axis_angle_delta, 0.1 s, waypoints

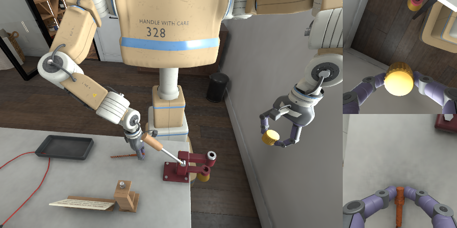R 355 -143 16, 0 14 -99, 100 0 0, 6, tips 0 -11 145, 0 11 146. L 466 280 244, 0 0 -100, -94 -35 0, 31, tips 0 23 145, 0 -24 146. Base. Camera 724 -80 619, -71 11 -70, 11 99 4

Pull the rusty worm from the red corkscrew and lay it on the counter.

right position: 0.0 0.0 0.0; rotation: 0.83 0.13 0.54 0.8; gripper: 0.0; thumb: 0.0 1.2 -0.5; index: 0.0 -1.5 -0.7
left position: 0.0 -0.1 0.0; rotation: 0.22 0.26 0.94 0.3; gripper: 1.6; thumb: 0.0 -3.2 -1.6; index: 0.0 4.6 -2.8
base: 0.0 0.0 0.0
